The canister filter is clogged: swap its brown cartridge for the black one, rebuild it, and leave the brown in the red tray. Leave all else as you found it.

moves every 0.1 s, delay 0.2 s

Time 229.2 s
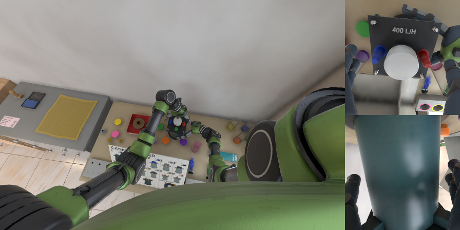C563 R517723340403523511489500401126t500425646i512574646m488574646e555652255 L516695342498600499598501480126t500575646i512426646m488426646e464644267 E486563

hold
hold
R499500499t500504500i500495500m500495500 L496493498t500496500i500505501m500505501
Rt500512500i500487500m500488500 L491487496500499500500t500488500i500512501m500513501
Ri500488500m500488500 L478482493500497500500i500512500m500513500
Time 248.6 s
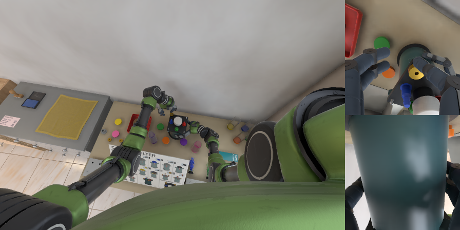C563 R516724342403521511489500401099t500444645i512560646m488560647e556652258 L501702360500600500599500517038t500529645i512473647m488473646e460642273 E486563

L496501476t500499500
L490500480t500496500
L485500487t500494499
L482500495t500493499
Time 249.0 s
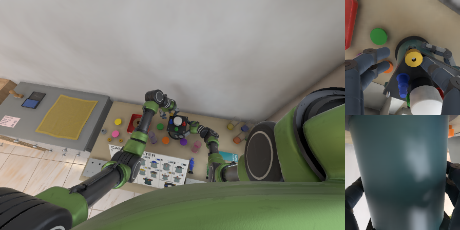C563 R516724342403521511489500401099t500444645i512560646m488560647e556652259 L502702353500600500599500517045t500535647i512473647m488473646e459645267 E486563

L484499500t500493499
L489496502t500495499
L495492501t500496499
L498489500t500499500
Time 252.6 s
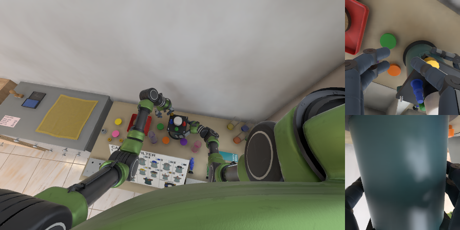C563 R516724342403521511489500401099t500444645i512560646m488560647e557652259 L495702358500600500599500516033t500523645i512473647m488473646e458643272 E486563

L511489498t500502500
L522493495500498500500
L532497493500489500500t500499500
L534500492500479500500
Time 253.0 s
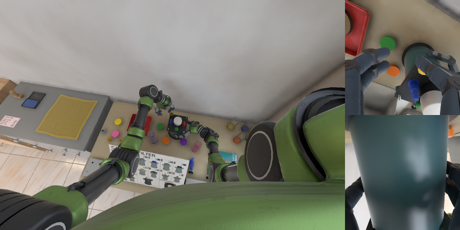C563 R516724342403521511489500401099t500444645i512560646m488560647e556652258 L497698359500600500599500516039t500529645i512473647m488473646e459643272 E486563

L527504495500471500500
L516508497500469500500
L506512499500476500500
L502512500
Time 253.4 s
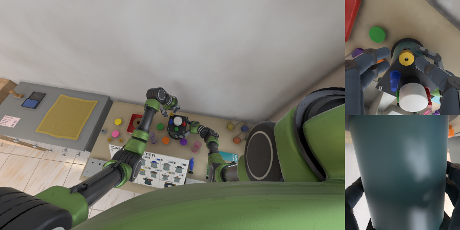C563 R516724342403521511489500401099t500444645i512560646m488560647e556652259 L506698357499600500593501537038t500528645i512473647m488473646e461644269 E486563

L501509501
hold
hold
L500501500
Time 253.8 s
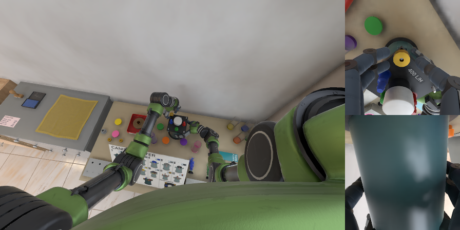C563 R516724342403521511489500401099t500444645i512560646m488560647e556652259 L507701356500600500585500552038t500528645i512473647m488473646e462645267 E486563

hold
hold
L496500499500521500500
L493500498500539500500
L490500498500539499500
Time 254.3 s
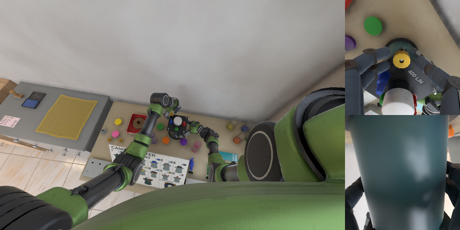C563 R516724342403521511489500401099t500444645i512560646m488560647e556652258 L507702356500600500586500552038t500528645i512473647m488473646e462645267 E486563

L490499498500525499500
L491500491
L491500485
L488501481
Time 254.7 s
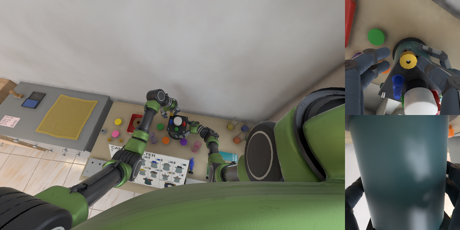C563 R516724342403521511489500401099t500444645i512560646m488560647e556652258 L503702355500600500598500517040t500531646i512473647m488473646e460644270 E486563

L485501482t500494499
L482500491500500500500t500493499
L482500498t500493499
L486498502
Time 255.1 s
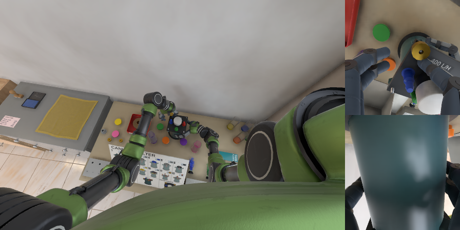C563 R516724342403521511489500401099t500444645i512560646m488560647e556652259 L500702351500600500599500516041t500531646i512473647m488473646e458646266 E486563

L492495501
L497490500t500501500
L501488500t500502500
L510489506
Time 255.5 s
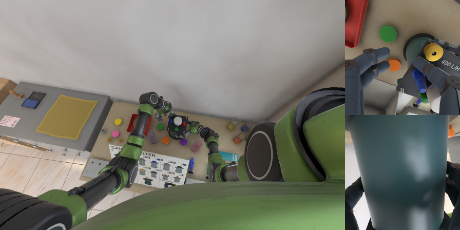C563 R516724342403521511489500401099t500444645i512560646m488560647e556652258 L496701350500600500599500516035t500526645i512473647m488473646e457646264 E486563

L521493512500498500500t500502500
L530497517500489500500
L533500518500479500500
L525504514500471500500
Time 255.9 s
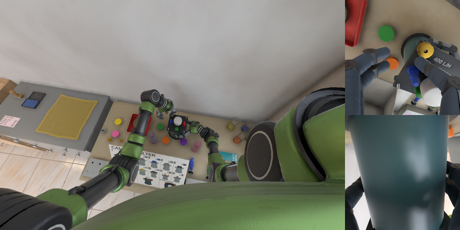C563 R516724342403521511489500401099t500444645i512560646m488560647e556652259 L501698353500600500598500519038t500528645i512473647m488473646e459645267 E486563

L515508508500469500500
L506511503500476500500
L501512501
hold
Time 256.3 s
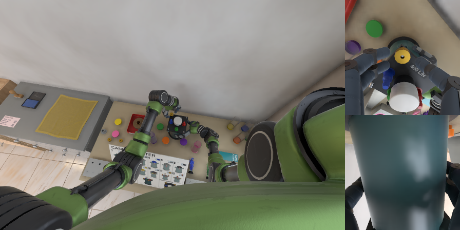C563 R516724342403521511489500401099t500444645i512560646m488560647e556652258 L506700356500600499588500548038t500528645i512473647m488473646e461645268 E486563

L500505500
hold
hold
hold
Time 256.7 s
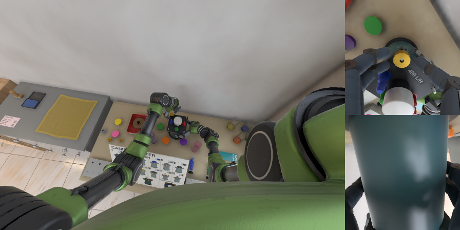C563 R516724342403521511489500401099t500444645i512560646m488560647e556652258 L507702356500600500585500552038t500528645i512473647m488473646e462645267 E486563

L497501500500521500500
L493501499500539500500
L490500499500539500500
L490500498500526499500
L491500491500511499500
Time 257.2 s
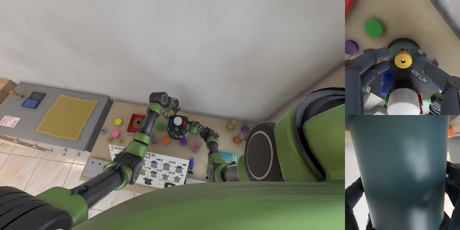C563 R516724342403521511489500401099t500444645i512560646m488560647e556652259 L506702356499600500593501538038t500528645i512473647m488473646e461644269 E486563

L491500485
L488500481t500497500
L485501482t500494500
L482501490
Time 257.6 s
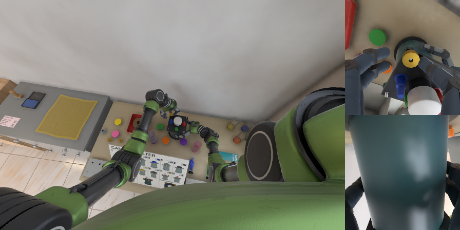C563 R516724342403521511489500401099t500444645i512560646m488560647e556652258 L503702354500600500599500516042t500533646i512473647m488473646e460644269 E486563

L481500498t500493499
L486497502t500495499
L492494501
L497491500t500501500
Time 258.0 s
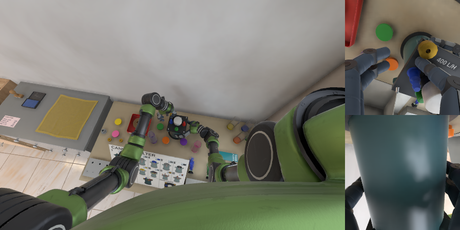C563 R516724342403521511489500401099t500444645i512560646m488560647e556652259 L497702351500600500599500516036t500527646i512473647m488473646e457646265 E486563

L501489500t500503500
L510490506
L521492512500498500500
L530497517500489500500
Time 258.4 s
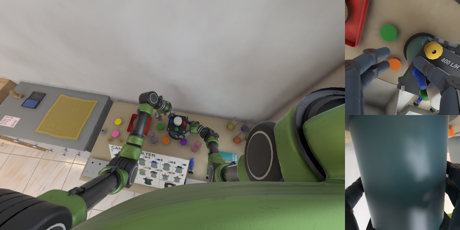C563 R516724342403521511489500401099t500444645i512560646m488560647e556652259 L496699351500600500599500516037t500527645i512473647m488473646e457646265 E486563

L533500518500479500500
L525505514500471500500
L515508508500469500500
L506511503501476500500
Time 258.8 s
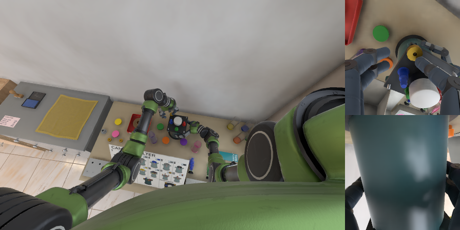C563 R516724342403521511489500401099t500444645i512560646m488560647e556652258 L504698355500600500596500529038t500528645i512473647m488473646e461644269 E486563

L501511501
L500508501
L500505500500498500500
hold
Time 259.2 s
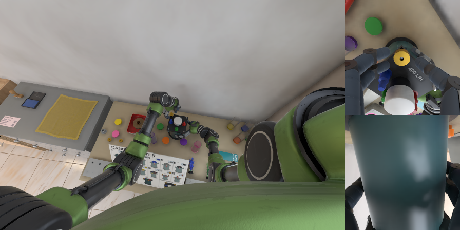C563 R516724342403521511489500401099t500444645i512560646m488560647e556652259 L507701357500600500586500551038t500528645i512473647m488473646e461645267 E486563

hold
hold
Lt500496500i500504500m500504500
Lt500489500i500512500m500512500
Lt500489500i500512500
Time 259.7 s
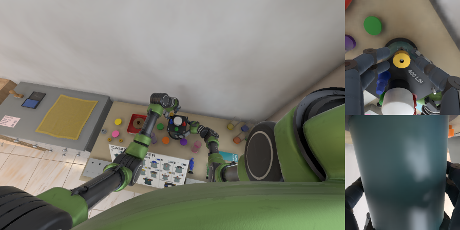C563 R516724342403521511489500401099t500444645i512560646m488560647e556652259 L507702356500600500585500553038t500528645i512473647m488473646e461645267 E486563

Lt500495500i500504500m500504500
Lt500496499i500503499m500502499
Lt500492497i500506497m500505498
Lt500488495i500510496m500509497
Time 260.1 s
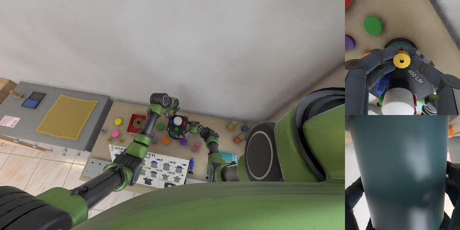C563 R516724342403521511489500401099t500444645i512560646m488560647e556652258 L507702356500600500585500553017t500518645i512483646m488485646e461645267 E486563

hold
L500500500500501500500t500490496i500508497m500506498
L500500500500507500500t500493498i500507498m500504499
L500500500500514500500
L501500500500520500500
L501500500500522500500t500491497
L501500500500523500500t500490496i500509497m500505498
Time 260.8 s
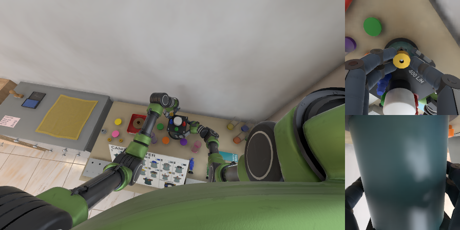C563 R516724342403521511489500401099t500444645i512560646m488560647e556652258 L507702356500600500588500548017t500518645i512483646m488485646e461645267 E486563

L500500500500523500500t500489496i500510497m500507498
L500500500500523500500t500489496i500511497
L500500500500523500500
L500500501500523500500i500511496
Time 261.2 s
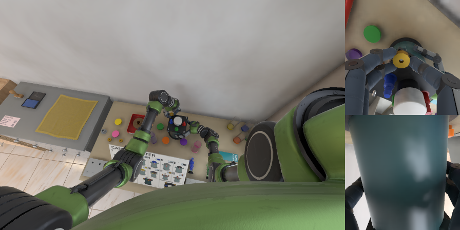C563 R516724342403521511489500401099t500444645i512560646m488560647e556652258 L507702356500600500598500522017t500518645i512482646m488485646e462643271 E486563

L500500500499522500500
L500500501500518500500
L501500501500514500500
L501500501500510500500
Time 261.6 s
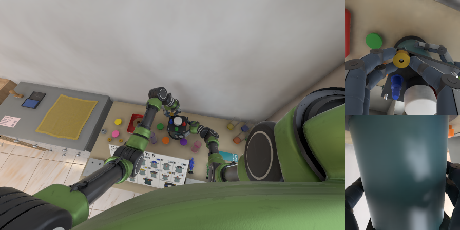C563 R516724342403521511489500401099t500444645i512560646m488560647e556652259 L507702356500600500600500501016t500517645i512482647m488487646e462641274 E486563

L501500502500508500500
L500500502500508500500
L500500502500508500500
L500500502500508500500
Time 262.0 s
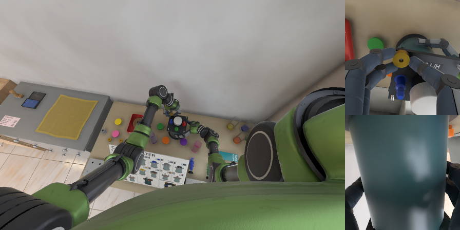C563 R516724342403521511489500401099t500444645i512560646m488560647e556652259 L507702356500600500599500486016t500517644i512482647m488487646e463640277 E486563

L501500502500507500500
L501500502500507500500
R500500500500500500500 L500500501500500500500
Li500513496m500504498
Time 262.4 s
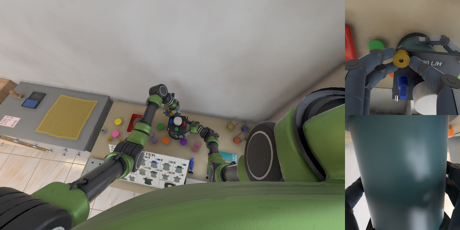C563 R516724342403521511489500401099t500444645i512560646m488560647e556652259 L507702356500600500598500478015t500517644i512482647m488487646e463639279 E486563

hold
hold
L500500500
R501501500 Li500512496
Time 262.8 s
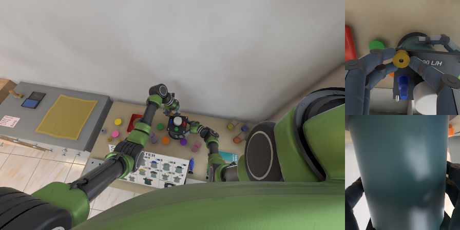C563 R516724342403521511489500401099t500444645i512560646m488560647e556652257 L506702356500600500598500478015t500517644i512482647m488487645e463639278 E486563

R501502500 Lt500495498i500506498m500502499
R501504500 L501499500t500501500i500500501m500499500
R501505500 Lt500502500i500498500m500498500
R501507500 L500498500t500503500i500497500m500497500
R502509500 L500494500t500504500i500497499m500496500
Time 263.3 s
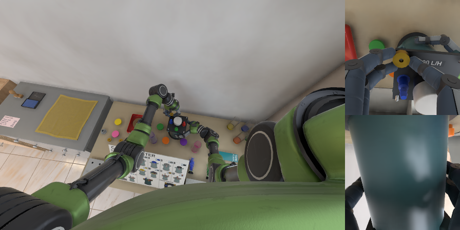C563 R516724342403521511489500401099t500444645i512560646m488560647e556652258 L506702355500600500598500478018t500518645i512481647m488486645e463639277 E486563

R502510500 L500487500t500505500i500495499m500492500
L496474498500499500500t500505501m500491501
L490459495500497500500m500494501
R502510499 L480448490500494500500
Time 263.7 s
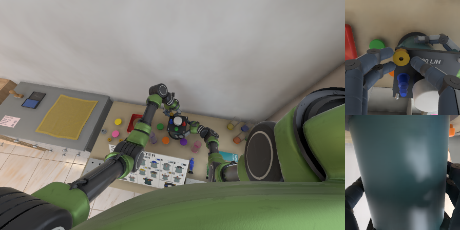C563 R516725342403520511489500401099t500444645i512561646m488560646e556652260 L507700356500600500598500479028t500523645i512476646m488480645e463640278 E486563

L470443484499491500500t500501500
L461444479499489500500t500501500
L454449475499487500500
L448458472499485501500i500501500
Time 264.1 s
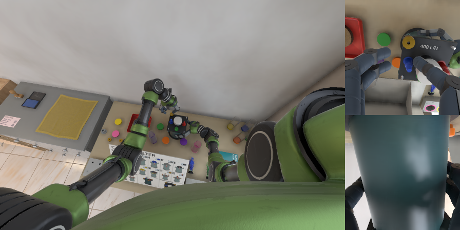C563 R516725342403520511489500401099t500444645i512561646m488560646e557652260 L502686354500600501599500484033t500525645i512474646m488476646e461642274 E486563

L443468470499483501500
L439480468499482501500
L436489467499482501500
L435496466499482501500
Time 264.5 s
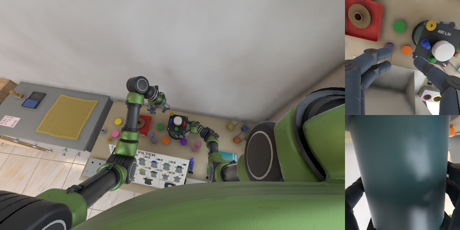C563 R516724343403520511489500401099t500444645i512561646m488560646e557652260 L484670344500600501600500501033t500526645i512475646m488476646e453647264 E486563

L436499466500481500500
L436500465500481500500
L436501465500481501500
L436501466499481501500
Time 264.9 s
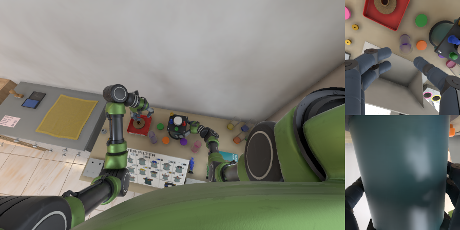C563 R516724343403520511489500401099t500444645i512561646m488560646e557652260 L463668334500600501598499521033t500526645i512475646m488476646e448650251 E486563

L436501466499481501500
L436503466499482501500
L436507466499482501500
L438517468499482501500
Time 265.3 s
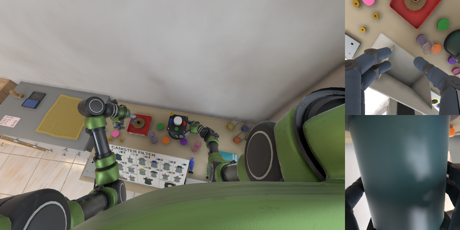C563 R516724343403520511489500401099t500444645i512561646m488560646e557652260 L445668324501600501592499539033t500526645i512475646m488476646e447652243 E486563

L441528470499483501500
L447540473499484501500
L453549476500486501500
L462558480500489501500
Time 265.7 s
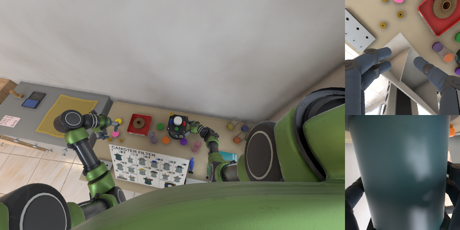C563 R516724343403520511489500401099t500444645i512561646m488560646e557652260 L425672314501600500583499556033t500526645i512475646m488476646e448652236 E486563

L470565485500492501500
L481571490499495501500
L490573496
L497572499
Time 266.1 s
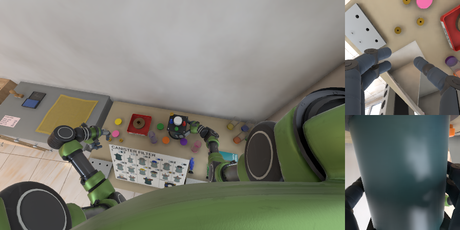C563 R516724343403520511489500401099t500444645i512561646m488560646e557652260 L411689307501600500575499567033t500526645i512475646m488476646e452652231 E486563

L500569500500499501500
L501561501
L501551501
L501539501
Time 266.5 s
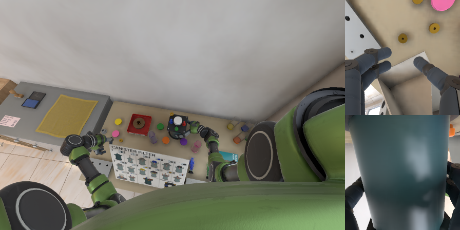C563 R516724343403520511489500401099t500444645i512561646m488560646e557652260 L408712306500600500573500568033t500526645i512475646m488476646e452652230 E486563

L501527501
L501516501
hold
hold
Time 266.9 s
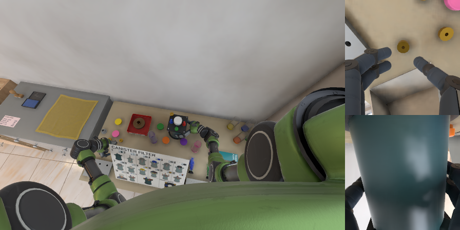C563 R516724343403520511489500401099t500444645i512561646m488560646e557652260 L408727305500600500573500569033t500526645i512475646m488476646e451652231 E486563

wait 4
L501500502
hold
hold
hold
L501505502
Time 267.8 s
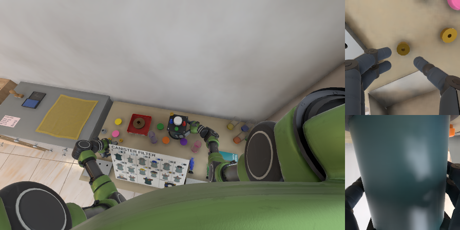C563 R516724343403520511489500401099t500444645i512561646m488560646e557652260 L408728306500600500573500569033t500526645i512475646m488476646e451652231 E486563

L502512503
L502521503
L501527502
L501526501
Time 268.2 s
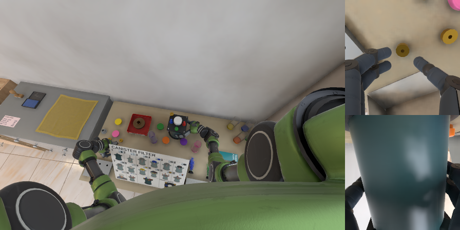C563 R516724343403520511489500401099t500444645i512561646m488560646e557652260 L408731306500600500573500569033t500526645i512475646m488476646e451652232 E486563

L500520501
L501512501
hold
hold
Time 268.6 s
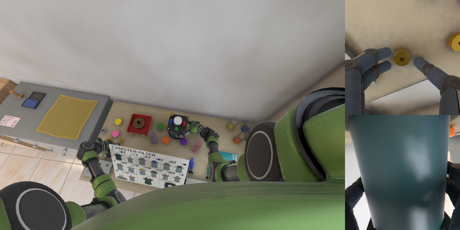C563 R516724343403520511489500401099t500444645i512561646m488560646e557652260 L408737306500600500573500569033t500526645i512475646m488476646e449652234 E486563

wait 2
Lt500492500i500507500m500508500
Lt500488500i500511500m500511500
Lt500494500i500504500m500504500
Lt500494498i500504499m500504499
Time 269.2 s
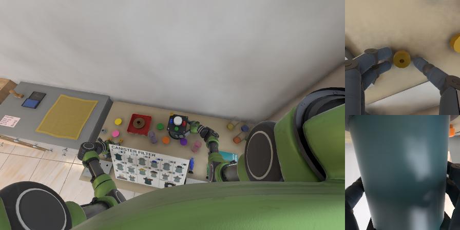C563 R516724343403520511489500401099t500444645i512561646m488560646e557652260 L408738306500600500573500569026t500522646i512478646m488479646e449652234 E486563

Lt500489495i500509497m500508497
Lt500483492i500515495m500514495
L500496501
L500490501t500484493i500516494m500514495
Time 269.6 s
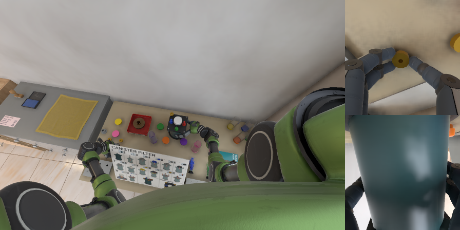C563 R516724343403520511489500401099t500444645i512561646m488560646e557652260 L408738306500600500573500569017t500516644i512482646m488483646e449652234 E486563

L501478501
L501463501
L501448502
L501436501
